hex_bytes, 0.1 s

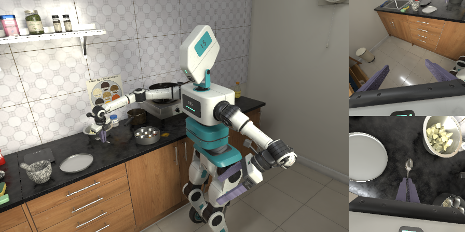R -532 744 1384, -15 93 32, 51 -20 83, 6. L 142 618 700, -73 68 10, 20 8 98, 128. Base. Camera 849, -2 40 92, 100 6 0

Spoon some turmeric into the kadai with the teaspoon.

7E67C884484180B8D5FFF800800800800800800000800800800
